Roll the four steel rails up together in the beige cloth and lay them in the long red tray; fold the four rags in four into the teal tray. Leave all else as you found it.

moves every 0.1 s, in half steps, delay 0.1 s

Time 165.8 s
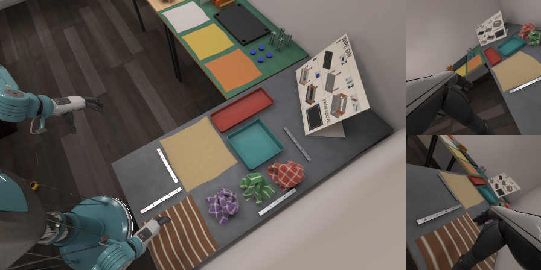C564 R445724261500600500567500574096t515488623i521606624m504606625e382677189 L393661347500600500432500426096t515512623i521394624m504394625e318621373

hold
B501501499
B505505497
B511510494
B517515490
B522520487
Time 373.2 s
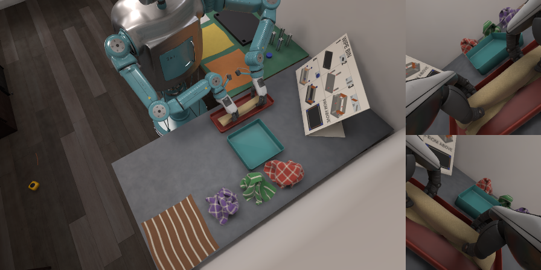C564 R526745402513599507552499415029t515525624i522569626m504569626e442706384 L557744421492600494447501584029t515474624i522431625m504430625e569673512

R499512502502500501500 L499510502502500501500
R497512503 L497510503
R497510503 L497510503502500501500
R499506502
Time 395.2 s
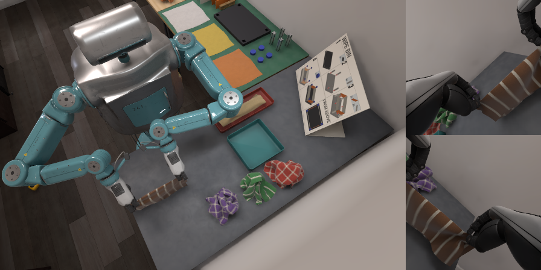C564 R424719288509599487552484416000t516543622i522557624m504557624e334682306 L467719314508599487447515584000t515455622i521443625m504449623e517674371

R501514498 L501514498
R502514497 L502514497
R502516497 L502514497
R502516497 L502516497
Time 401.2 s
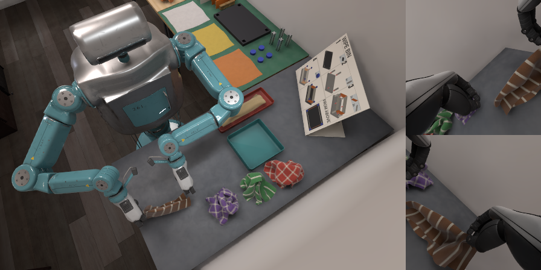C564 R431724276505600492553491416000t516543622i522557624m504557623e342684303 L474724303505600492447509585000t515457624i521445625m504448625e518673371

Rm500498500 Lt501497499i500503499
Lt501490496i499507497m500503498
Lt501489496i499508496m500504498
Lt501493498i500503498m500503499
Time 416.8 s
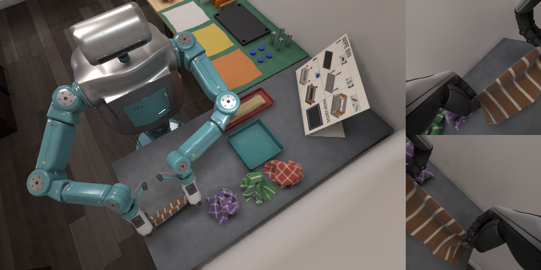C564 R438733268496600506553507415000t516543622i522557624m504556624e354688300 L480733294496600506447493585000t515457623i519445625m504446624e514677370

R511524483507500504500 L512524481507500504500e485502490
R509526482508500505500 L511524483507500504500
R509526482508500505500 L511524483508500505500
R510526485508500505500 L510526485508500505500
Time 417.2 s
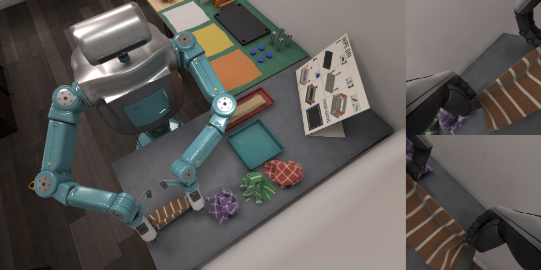C564 R440739264493599512552514416000t516543622i522557624m504556624e359689299 L482738290493599512448486584000t515457623i519445625m504446624e511678368

R510526485508500505500 L510526485508500505500
R510526485508500505500 L510528485508500505500
R511526483508500505500 L510528485508500505500
R510524485508500505500 L510524485507500507500
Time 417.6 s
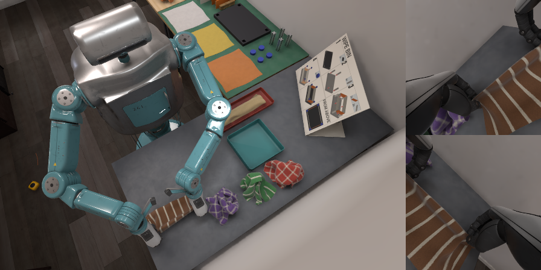C564 R442745260488597520552523418000t516543622i522557624m504556624e367690299 L484745287488597520449477583000t515457623i519445625m504446624e504681365

R505514492 L505514492
L501506498502500501500
hold
R500502500
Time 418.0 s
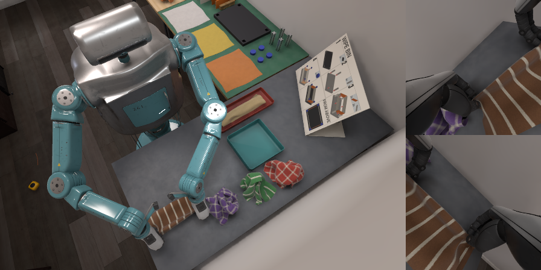C564 R443747259487597522551526418000t516543622i522557624m504556624e370690299 L485747286486597522449474582000t515457623i519445625m504446624e502682364

hold
hold
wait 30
R502500497 L502500497
R503500495t501507498i499493498 L504500493t503483492i501514494m500504498
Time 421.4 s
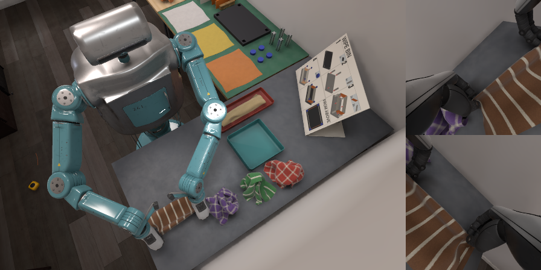C564 R443747259487597522551525418000t516543622i522557624m504556624e370691299 L485747286486597522449474582000t515457623i519445625m504446624e502682364

R504502493t500503499i499495499m501500500 L505500492t502495498i502505498m500499500
R504502493t500495501i499500500m500503501 L504500493t500505501i502499500m500496501
R504500493t499488502i500506501m500507501e509492496 L504502493t500513501i500491500m500491501
R504500493t500490502i500504501m500504501 L504502493t499510501i500496500m500495501
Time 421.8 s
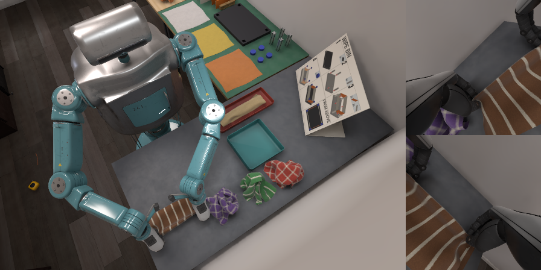C564 R444747258487597522551525418001t516541623i521556624m504557624e372690299 L486747284486597522449474582000t515459623i521444625m504444624e499681363

R504500493t500488502i500509501m500508501 L504502493t500512501i500491501m500493501
R505500492t500496500i500503500m500502500 L504500493t500504501i500497501m500498501
R505500492t500493500i500507500m500507500 L504500493t500507500i500493500m500493500
R504502493t500499500i500501500m500501500 L504500493t500501500i500499500m500498500
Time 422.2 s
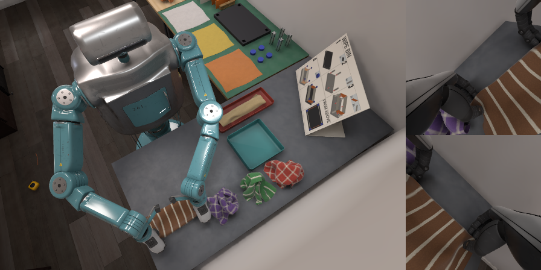C564 R445747256487597522551526418019t515530624i521564625m504564625e374689298 L487747283486597522449474582020t515471625i521436626m504437626e497681363

R504502493t500494500i500506500m500506500 L503500492t500506500i500494500m500493500
R505500492t500498500i500502500m500502500 L504500493t500501500i500498500m500498500
R506498490t500493500i500507500m500507500 L508500491498500499500t500507500i500493500m500493500
R506500490498500499500t500498500i500501500m500501500 L507500488497500498500t500501500i500499500m500499500
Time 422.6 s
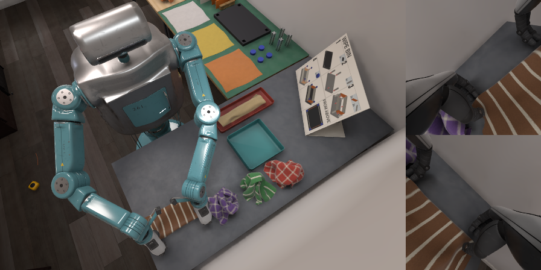C564 R446747255487597522551525418029t515525624i521569626m504569625e376689298 L488747281486597522449474582029t515475624i521431626m504431625e495681362

R508498486497500498500t500493500i500506500m500506500 L507498485497500498500t500507500i500494500m500494500
R510496485495500497500t500498500i500501500m500501500 L510496485495500497500t500502500i500499500m500499500
R507490488493500496500t500494500i500505500m500505500 L508490486493500496500t500506500i500494500m500495500
R504482493492500495500 L505482492493500493500
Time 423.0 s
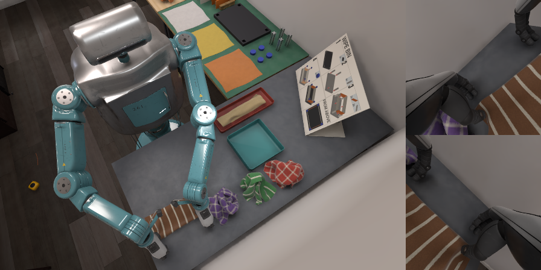C564 R448747252489597519552522417038t515520624i521574626m504574625e377689298 L490747278488597519449478583038t515480624i521427626m504427625e492680361

R498470499490500494500t500497500 L499470497490500494500i500497500
R492462505488500493500 L493462503488500493500
R486456510486500492500 L489456510486500492500e553480514
R484452514486500492500 L483452516486500492500
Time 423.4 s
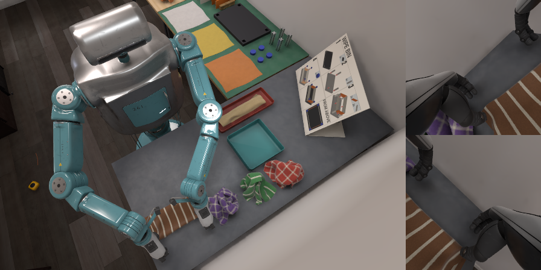C564 R448741251493599512553514416044t515517624i521576626m504577625e372688298 L490741277492599512448486584045t515483624i521423626m504424626e499679362

R481448519486500492500 L479446522486500492500
R479448522486500492500 L479448522486500492500
R483466516492500495500 L486466515492500495500
R494488506497500498500
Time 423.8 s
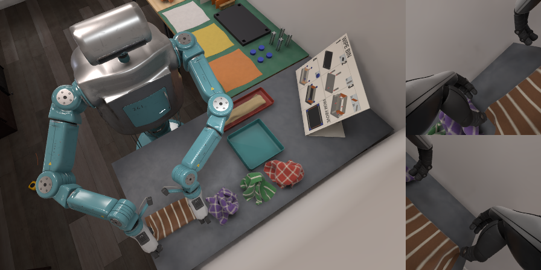C564 R443729255500600500553500415044t515517624i521577626m504577625e360686298 L485729281500600500447500585045t515483624i521423626m504423626e509673366

L498500499500500500500
hold
R500500500
R498502503 L501504503t500501500i500499500m500499500
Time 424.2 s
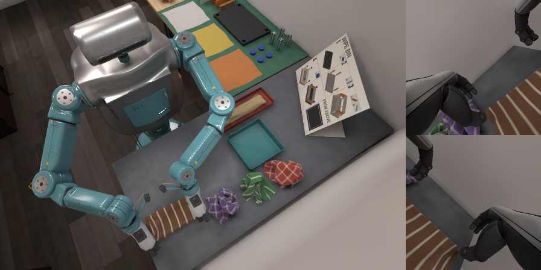C564 R443729255500600500553500415044t515517624i521577626m504577625e360686298 L485729281500600500447500585045t515483624i521423626m504423626e509673366

R490508520493500496500e474502505 L498518518
R482514541485500490500e452510513 L497536536498500499500t500502500i500498500m500498500
R475518551481500488500e445516520 L496544545
R476520553483500489500 L494544543498500499500i500498500m500498500
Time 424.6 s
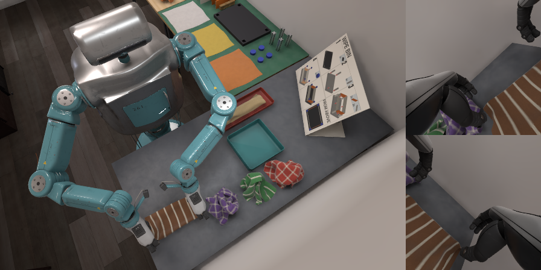C564 R441731261505600492553491416045t515517624i521577626m504577625e352688300 L485734286501600499447501585048t515485624i521422626m504422626e513677369

R479520548483500489500 L494540536
R480518544485500490500 L495540530
R484516537485500490500 L497532520e506512509
R487514532486500492500 L498528511e501508503
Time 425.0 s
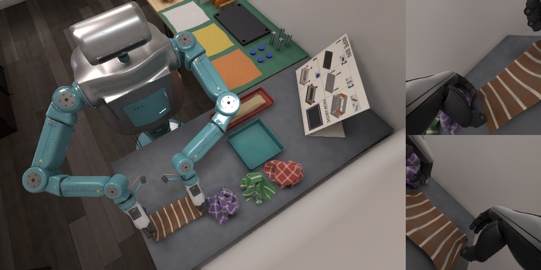C564 R436734270512597480552476418045t515517624i521577626m504577625e343692305 L484742294501600498447502585050t515485624i521421626m504421626e516681372

R489514529486500492500 L500524504
R489514529486500492500 L500524504
R491512525488500493500 L500522504
R492510521490500494500 L499520502
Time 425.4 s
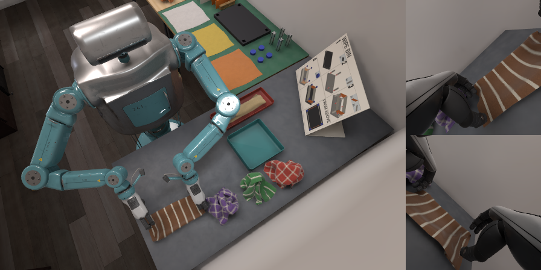C564 R434737276518594470550465421045t515517624i521577626m504577625e339695309 L483748295501600498447502585050t515485624i521421626m504421626e516684373

R495508516492500495500 L500514500498500499500
R495506511492500495500 L500510500
R496506510492500495500 L500510500500500500500
R496506510493500496500 L500512500
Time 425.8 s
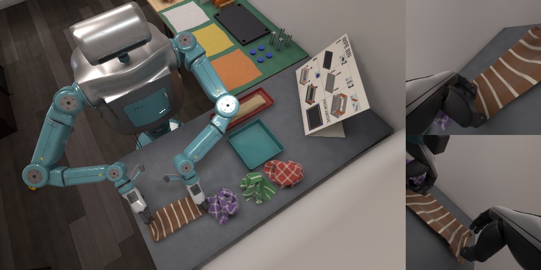C564 R433738279522590464548457423045t515517624i521577626m504577625e337698312 L483750295501600498447503585050t514485624i521421626m504421626e515685373

hold
R500502500498500499500 Lt501500500
Lt502500500
hold
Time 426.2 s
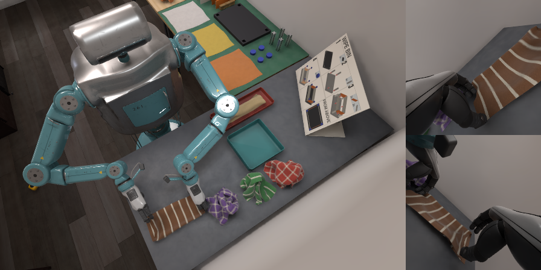C564 R433739280524589461547454425045t515517624i521577626m504577625e337698312 L483750295501600498447502585050t514486624i521421626m504421626e515685373

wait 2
Lt501498500i500502499m500501499
R500500500 Lt501493499i500505499m500503499
Lt502488499i500508499m500504499
L501512503t502487499i500508500m500504500
Lt502484498i499510499m500506499
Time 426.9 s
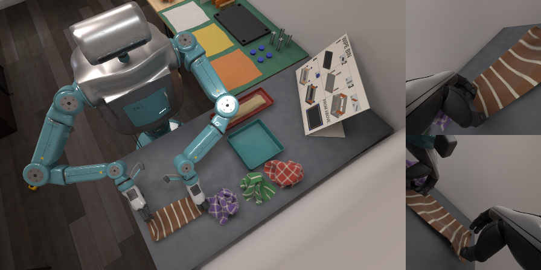C564 R433739280524589461547454425045t515517624i521577626m504577625e337698312 L483750295501600498447502585037t515478623i521427625m504424625e515685373

L500510504t501490498
Lt500494499i500506499m500505499
Lt500500501i500502501m500503501
L498508503t499503502i500500501
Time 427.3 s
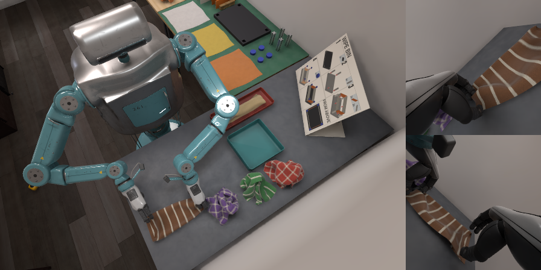C564 R433739280524589461547454425045t515517624i521577626m504577625e337698312 L483750295501600497447503585022t516468622i521433624m504430624e515685373

Lt499504502i500499501m500500501
L498510503t499506501i500497500m500499500
Lt499508501i501495501m500498500
Lt500509501m500498500
Lt500509501i501495501
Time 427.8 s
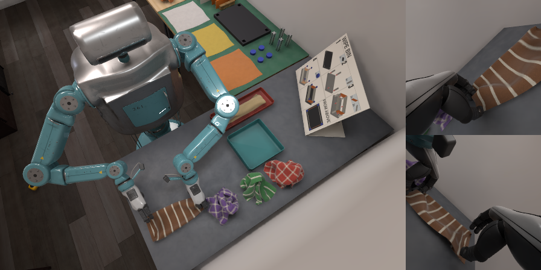C564 R433739280524589461547454425045t515517624i521577626m504577625e337698312 L483750295501600497447503585027t515472623i521431625m504429625e515685373

Lt500509501i500495501
Lt500506502i500497501m500501501
L500510504t500503501m500499500
Lt501496500i500502500m500501500
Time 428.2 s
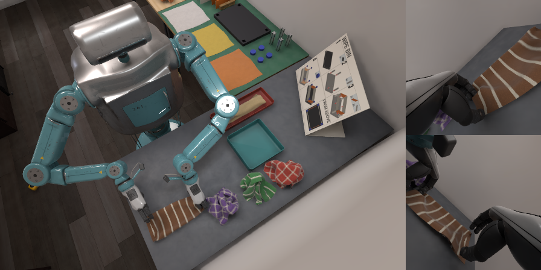C564 R433739280524589461547454425045t515517624i521577626m504577625e337698312 L483750295501600497447503585033t515476624i521429625m504429625e515685373

Lt501491499i500507499m500503499
Lt501486497i500510498m500505499
Lt501484496i500511497m500506498
L500510504t501484495i500511497m501507498
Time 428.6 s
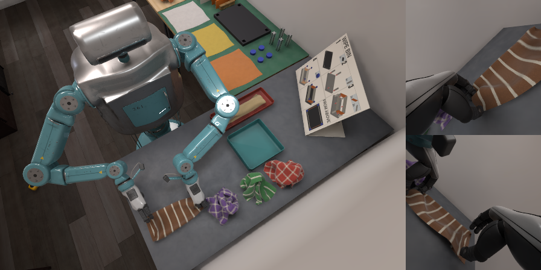C564 R433739280524589461547454425045t515517624i521577626m504577625e337698312 L483751295501600497447503585014t516464622i521437624m504433624e515685373

Lt501491497i500507498
Lt500498500i500502500m500502500
L499506502t500504502i500499501m500500501
hold
Lt500505502i500498502m500500501
L498506503t500501501i500499501m500501500
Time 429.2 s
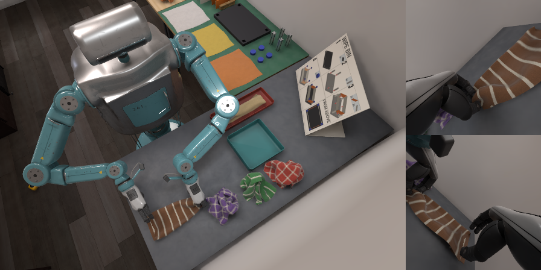C564 R433739280524589461547454425045t515517624i521577626m504577625e337698312 L483751296501600497447503585005t516460621i521443623m504437624e515686373

Li500500501m500502500
L498508503t500494498i500504499m500504499
Lt500493498i500505499
L498508503t501487495i499509497m500505498
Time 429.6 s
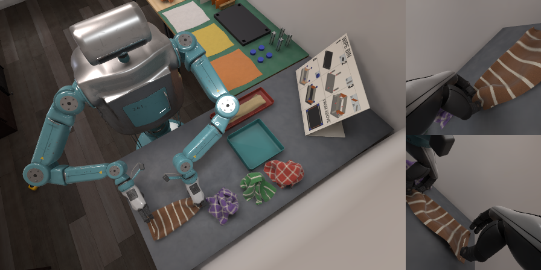C564 R433739280524589461547454425045t515517624i521577626m504577625e337698312 L483751296501600497447503585001t516458621i521444623m504440623e515686373

Lt501487495m500505499
L497508505t502487495i499510497
Lt502486494m500503499
Li500512496m500503499
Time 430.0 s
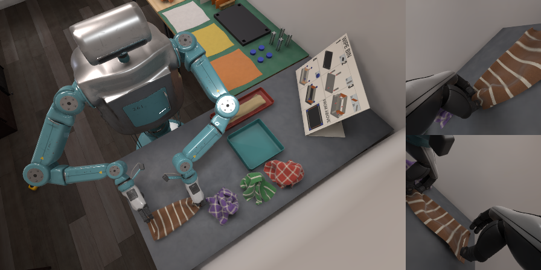C564 R433739280524589461547454425045t515517624i521577626m504577625e337698312 L482751296501600497447503585000t516456621i520444623m504444623e515686373

L498508503t502485494m500504499
Li500512496
L497508505
Lt502485493i499513495m500504499
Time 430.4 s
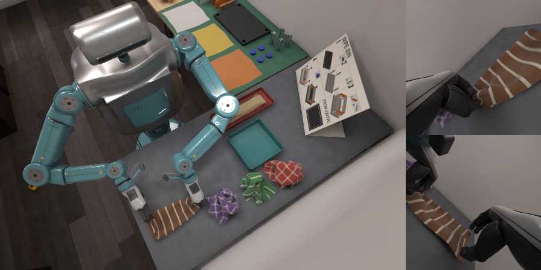C564 R433739280524589461547454425045t515517624i521577626m504577625e337698312 L482750297501600497447503585000t516455621i522445624m504446623e515686373

Lt502484493
Li498514495
hold
Lm500503499
Lt503482492i500514494m500503499
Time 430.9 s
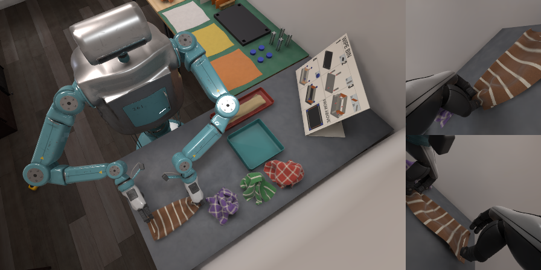C564 R433739280524589461547454425045t515517624i521577626m504577625e337698312 L482750297501600497447503585000t515455622i520445624m504448623e515686373

hold
Li500514494m501503499
hold
Li498514494
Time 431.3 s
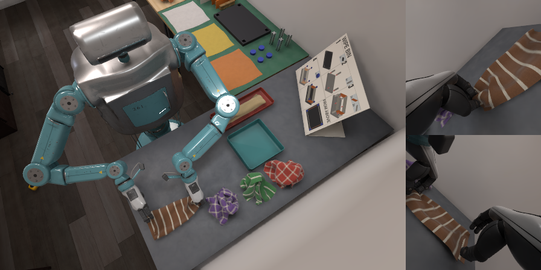C564 R433739280524589461547454425045t515517624i521577626m504577625e337698312 L482750297501600497447503585000t515455622i522446624m504448623e515686373

hold
Lm500504498
L502502501
L502492501
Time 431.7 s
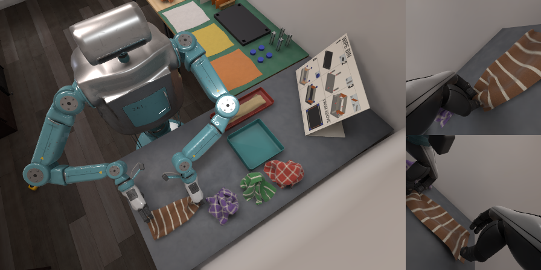C564 R433739280524589461547454425045t515517624i521577626m504577625e337698312 L482750297501600498447503585000t515454622i520446624m504448623e515686373

L503484499
L502478497
L501474494498500499500e503480495
L501472491
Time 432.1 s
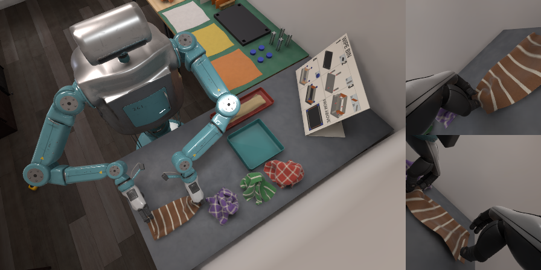C564 R433739280524589461547454425045t515517624i521577626m504577625e337698312 L482746296501600497447503585000t514454622i520446624m504448623e516683373

L502468489497500498500
L503466488497500498500
L502466485497500498500
L501466484497500498500
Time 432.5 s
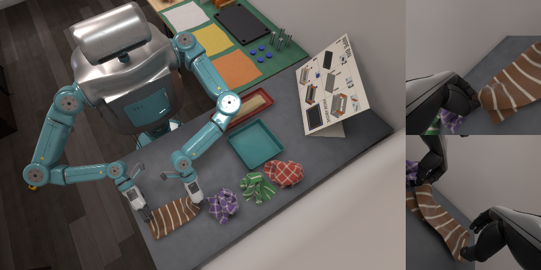C564 R433739280524589461547454425045t515517624i521577626m504577625e337698312 L483740294503600495447505585000t514454622i520446624m504448623e516680372

L502464485497500498500
L504468486497500498500
L503480492t504482492i500515494
L500492496498500499500
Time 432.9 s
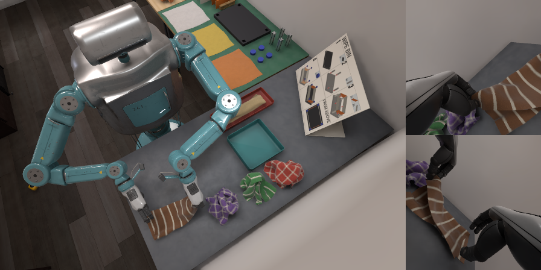C564 R433739280524589461547454425045t515517624i521577626m504577625e337698312 L483733291504600493447508585000t515454622i521446624m504450622e516677371

hold
L500502500m500502500
hold
R500504500t500501500i500499500m500499500 Lt502482491
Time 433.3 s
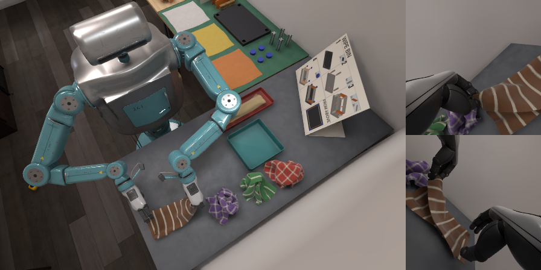C564 R433739280524589461547454425045t515517624i521577626m504577625e337698312 L483732291504600493447509585000t516453622i524447625m504451622e516677371

R502516508493500496500 Lm500503499
R504532517488500493500t500502500i500498500m500498500e502524515
R504538519487500490500t500505500i500497500e504528519
R506536518487500490500t500501500i500499500m500499500e504528519 Li496515493
